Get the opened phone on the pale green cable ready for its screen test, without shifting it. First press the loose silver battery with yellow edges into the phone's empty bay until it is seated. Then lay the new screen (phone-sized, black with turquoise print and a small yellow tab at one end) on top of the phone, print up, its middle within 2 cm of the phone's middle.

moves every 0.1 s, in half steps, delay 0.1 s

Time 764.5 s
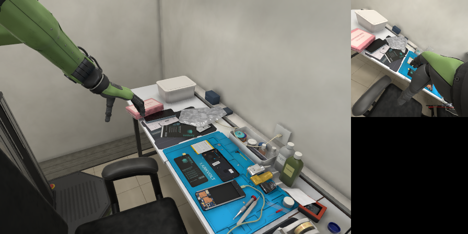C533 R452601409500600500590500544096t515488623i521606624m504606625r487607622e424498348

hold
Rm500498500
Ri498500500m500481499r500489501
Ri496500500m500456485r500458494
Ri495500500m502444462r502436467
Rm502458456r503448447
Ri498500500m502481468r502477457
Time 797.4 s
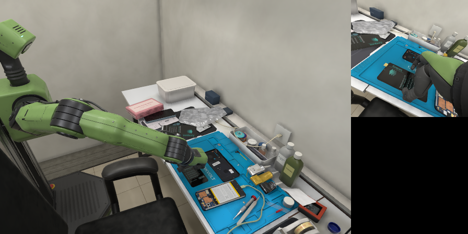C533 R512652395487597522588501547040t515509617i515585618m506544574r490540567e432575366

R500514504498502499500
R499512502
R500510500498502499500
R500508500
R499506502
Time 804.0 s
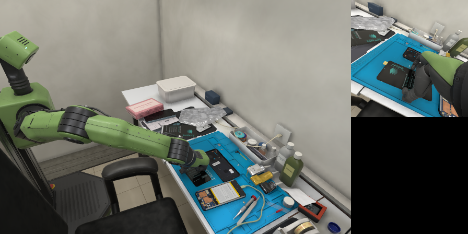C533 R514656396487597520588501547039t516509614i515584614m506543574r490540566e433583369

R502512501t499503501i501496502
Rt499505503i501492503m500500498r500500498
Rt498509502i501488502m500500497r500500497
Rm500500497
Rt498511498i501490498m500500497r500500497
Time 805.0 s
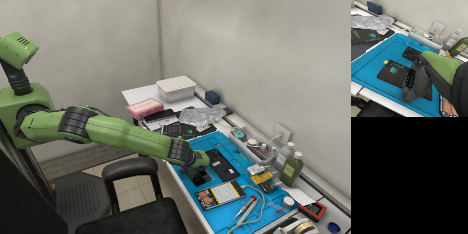C533 R514656396488597520588501547039t517510613i515584613m506543568r490540560e433583370

R498466499e499464497
R497448501t500510498m500500497r500501498e499452497
R497446501e498452499
R500454500e500454500
R498470499m500501499r500501499e500462500
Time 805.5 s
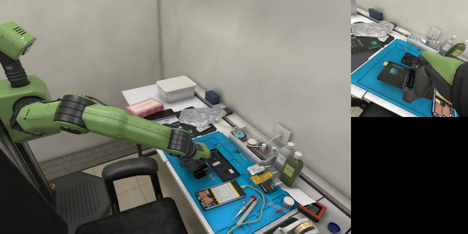C533 R514646396487597521588501547039t515510614i515584614m506543564r490541557e433574369

R498488499
hold
hold
hold
hold
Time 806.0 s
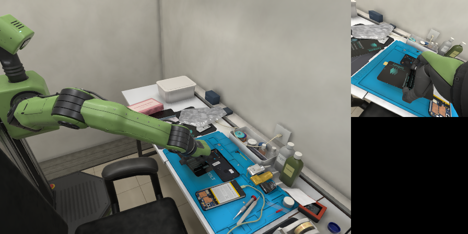C533 R514644396487597520588502547039t515510614i515584614m506544563r490542556e433570369

R499496502
R499488502e501488503
R500474500e502474501
R500458500e500462500
R497448501e499456502
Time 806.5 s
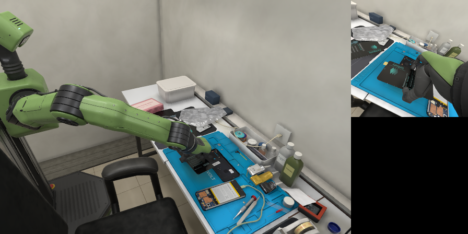C533 R514640396487597521588501547039t515510614i515584614m506544563r490542556e433567369

R499446502e499452502
R498452499e500454500
R498454499498500499500e500454500
R498454499e500454500
R499456502e502454501
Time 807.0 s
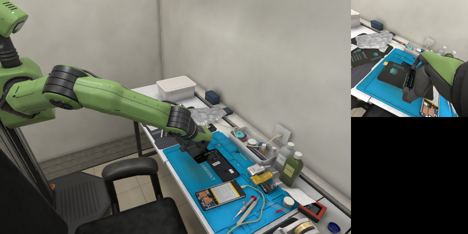C533 R514627396487597521588501548039t515510614i515584614m506544563r490542556e433555369

R499466502e502458501
R498482499e502476501
hold
R500500500
hold
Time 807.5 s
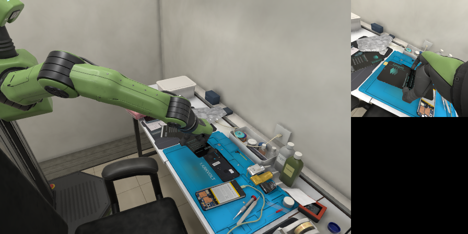C533 R514621396487597520588502547039t515510614i515584614m506544563r490542556e433547369

hold
R502498501502504494500
R506500501504508491500
R518498493504512486500
R532494486499518482500
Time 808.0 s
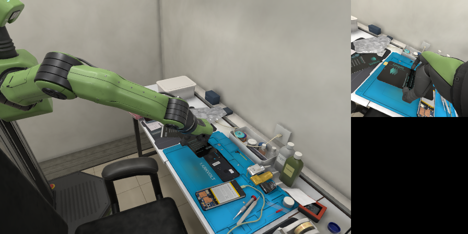C533 R515621396492597522590497544039t515510614i515584614m506544563r490542556e432547368

R551490483493524480500
R563488485490528478500
R564492497490528478500
R554498506493528475500
R531498498501526472500
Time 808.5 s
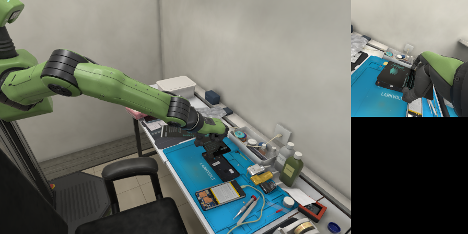C533 R530619393515598515595481524039t515510614i515584614m506544563r490542556e434546371

R505494483506522470500
R483484462510520467500
R474474450512518466500
R473468445512518468500
R478468445512518468500
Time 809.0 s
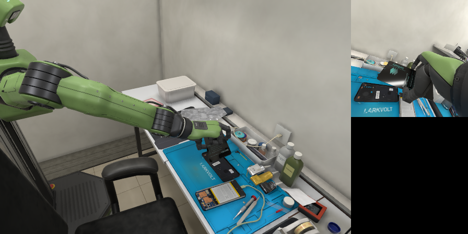C533 R530615385545588516589454503039t515510614i515584614m506544563r490542556e427549360

R480470450511520470500
R483472454511522470500
R486476457512524472500t501510498r500501500
R492482464513526475500
R499490471513528480500
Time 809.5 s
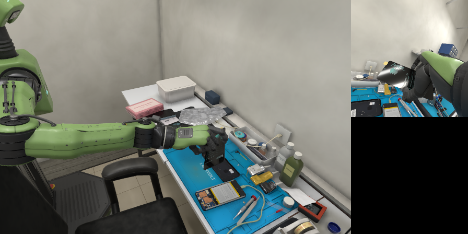C533 R527607373569571513572434481039t516510614i515584614m506544563r490543556e413571340

R510498482513532484500
R523510501516532494500
R536518522518530503500
R546522539520526515500
R548524546520520524500
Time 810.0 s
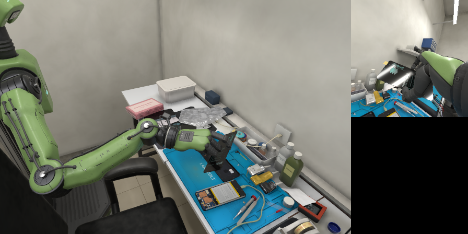C533 R532609372575566502559435453039t516510614i515584614m506544563r490543556e415613349

R540528543518516529500
R530534530517514531500
R521540511518514529500
R512546492516518529500
R502550470517522527500
